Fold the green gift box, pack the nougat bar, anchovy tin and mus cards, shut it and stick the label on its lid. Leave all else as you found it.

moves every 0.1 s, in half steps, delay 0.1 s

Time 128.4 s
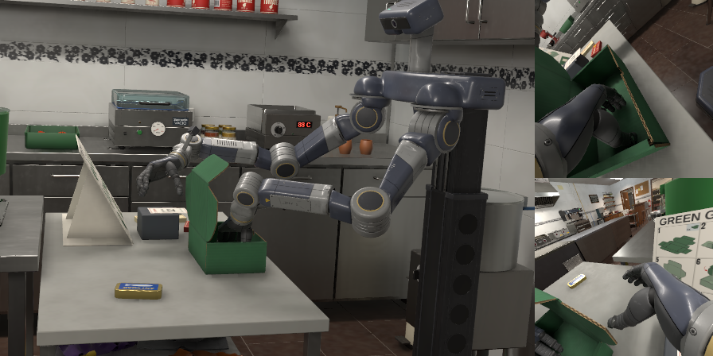C509 R431593768523561424409486461084t515497625i521596626m504596625r487597622l472597606e516578839 L487630730500600500529500404058t515490625i520416626m504417625r488416622l473414609e564584679

R563504524500498502500 Lt500485499i500506500m500504500
R567506510497496506500 Lt500487499i500506500m500503500
R562508493497498508500 Lt500491499i500504500
R556508476497500508500t501496499 Lt500496500i500504500m500501500
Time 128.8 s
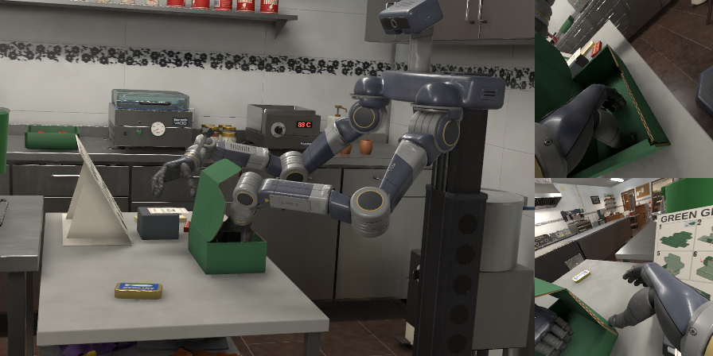C509 R442594772522561424409483461081t514500625i521596626m504596625r487597622l472597606e525587846 L487630730500600500529500404054t515486625i521416625m504418625r488416622l473414609e564583679

R548508465497504504500 Lt500499500i500503500
R539508457498512498500t502495499e533528499 Lt500502500i500502500m500499500
R525508453497520493500 Lt500503500
R509504451497526491500
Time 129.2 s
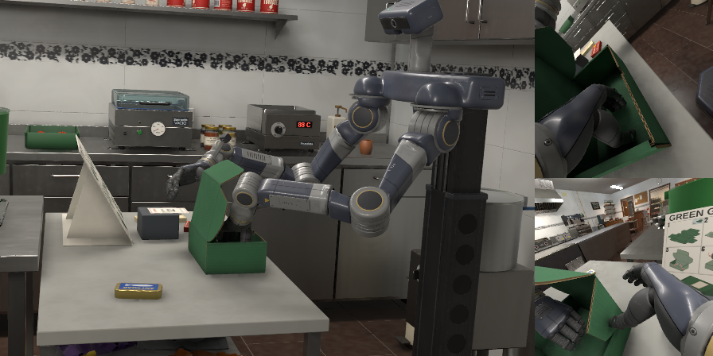C509 R453595765516560421407481467084t514497624i521596626m504596625r487597622l472597606e536596847 L487630731500600500529500404051t515484624i521417625m504419625r488416622l473414609e563584679

R494502448498530490500t502498500 Lt500503501i500501501
R481502449498532490500 Lt500504501m500498501
R467504451497532491500
R450506454499532492500t503501500
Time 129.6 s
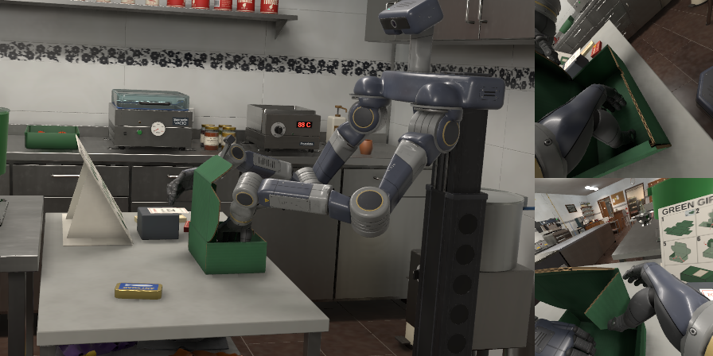C509 R451596756504557418402487486087t514494624i521596626m504596625r487597622l472597606e536597843 L487630731500600500529500404051t515484624i521417625m504418625r488416622l473414609e563583679

R464504481501526494500t502503501
R505500523501514496500t502504501
R528496559502502500500t502505501e536516530
R527494575508494503500
